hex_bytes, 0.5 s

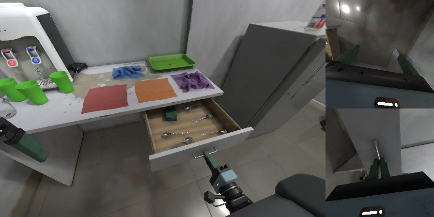R 183 476 221, -29 10 95, -3 -99 10, 8. L -306 232 90, 0 100 0, -96 0 -30, 110. Base. Head -17 43. Camera 514, 0 68 73, 100 0 0

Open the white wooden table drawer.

8007F1763800800800FFF800800800800800800000800800800800800
